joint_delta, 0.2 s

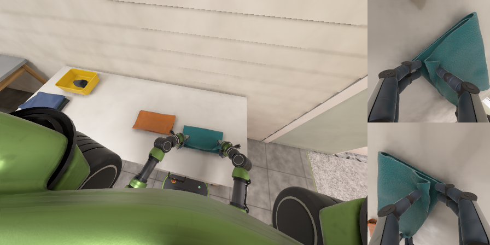R joints 6 -29 119 44 -48 125, 389 -168 838, 26 16 -95, -81 -50 -30, 29, tips 0 -24 145, 12 21 147, -12 23 147. L joints -15 -28 118 34 -41 138, 377 81 839, 23 -20 -95, 72 -62 31, 30, tips 0 24 146, 12 -23 147, -12 -22 146. Torso joints 671. Base. Camera 94 15 1658, 47 11 -88, 22 -97 0

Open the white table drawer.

R487508514429453556502t500500500i500502500m500501500 L485508514433441557501t500501499i500500500m500499500 B500500500
